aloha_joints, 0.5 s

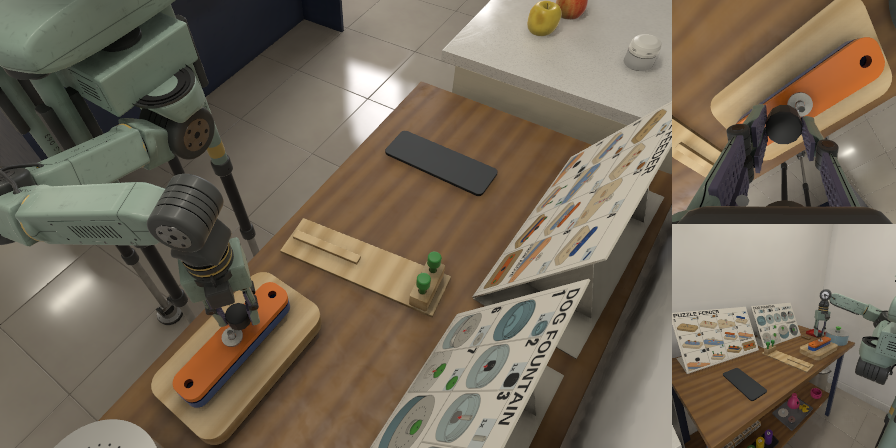R joints 87 108 -69 103 -67 105 -120, 606 -234 990, 0 0 -100, -61 -79 0, 36. Torso joints 587. Base. Camera 993 -407 1689, -41 45 -80, 80 59 -8
[1.525, 1.889, -1.209, 1.803, -1.161, 1.827, -2.099, 0.30, 0.587, 0.000, 0.000, 0.000]

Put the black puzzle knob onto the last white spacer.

[1.567, 1.866, -1.225, 1.805, -1.188, 1.820, -2.194, 0.23, 0.589, 0.000, 0.000, 0.000]
